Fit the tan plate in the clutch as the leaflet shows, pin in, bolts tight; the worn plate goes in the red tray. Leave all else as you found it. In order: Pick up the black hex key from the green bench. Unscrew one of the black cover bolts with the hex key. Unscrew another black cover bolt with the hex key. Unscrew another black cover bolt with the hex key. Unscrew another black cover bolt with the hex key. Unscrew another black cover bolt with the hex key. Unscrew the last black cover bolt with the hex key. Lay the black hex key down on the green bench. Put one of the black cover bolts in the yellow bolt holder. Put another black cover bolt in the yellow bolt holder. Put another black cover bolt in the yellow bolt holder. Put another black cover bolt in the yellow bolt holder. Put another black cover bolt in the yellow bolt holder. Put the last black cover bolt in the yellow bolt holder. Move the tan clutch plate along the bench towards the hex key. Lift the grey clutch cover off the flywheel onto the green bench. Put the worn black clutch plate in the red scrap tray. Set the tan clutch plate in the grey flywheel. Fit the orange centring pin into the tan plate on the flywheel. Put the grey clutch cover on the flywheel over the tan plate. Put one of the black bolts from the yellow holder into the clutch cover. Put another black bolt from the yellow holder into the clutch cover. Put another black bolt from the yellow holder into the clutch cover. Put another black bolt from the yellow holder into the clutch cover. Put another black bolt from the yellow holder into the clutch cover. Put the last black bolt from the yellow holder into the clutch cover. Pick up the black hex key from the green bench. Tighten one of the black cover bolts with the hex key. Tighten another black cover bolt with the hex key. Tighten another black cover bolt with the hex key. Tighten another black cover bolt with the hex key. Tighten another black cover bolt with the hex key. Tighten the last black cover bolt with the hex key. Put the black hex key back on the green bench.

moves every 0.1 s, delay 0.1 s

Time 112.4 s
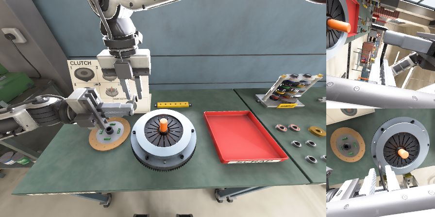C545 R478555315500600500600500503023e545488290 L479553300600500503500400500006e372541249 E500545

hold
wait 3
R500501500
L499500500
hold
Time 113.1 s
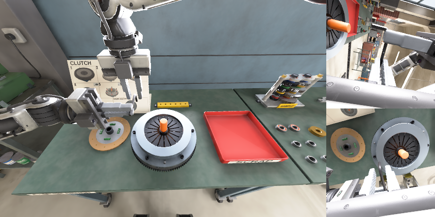C545 R478555315500600500600500503023e545489290 L479553300600500503500400500006e372541249 E500545

hold
hold
R500500500500500500477
hold
hold
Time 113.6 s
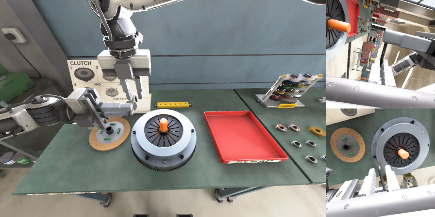C545 R478555315500600500600500503007e545489290 L479553300600500503500400500006e372541249 E500545

hold
hold
hold
L500499500501500499518
hold
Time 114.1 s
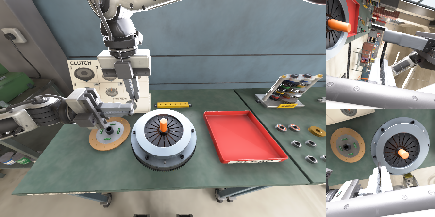C545 R478555315500600500600500502005e545489290 L479553300600500503500400500007e372541249 E500545

L500500500500501500500
hold
L495500500
L486500499
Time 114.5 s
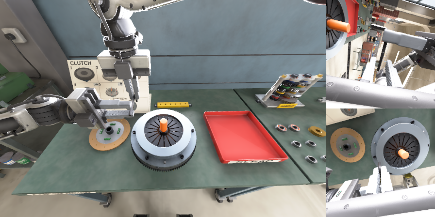C545 R478555315500600500600500503005e545489290 L478553300600500502500400500024e372541249 E500545

L474500499
L464500499
L465500499
L472500499
